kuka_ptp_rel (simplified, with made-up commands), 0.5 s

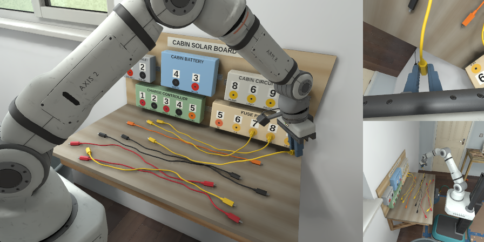R joints 36 41 84 -5 35 13, 611 -418 155, 25 -25 -94, 71 70 0, 15. Torso joints 543. Camera -70 -435 547, 75 47 -48, 55 -83 6

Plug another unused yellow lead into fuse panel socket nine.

PTP_REL {A1 1.98, A2 9.52, A3 -19.26, A4 11.28, A5 10.17, A6 -28.34}
GRIP(0.4)
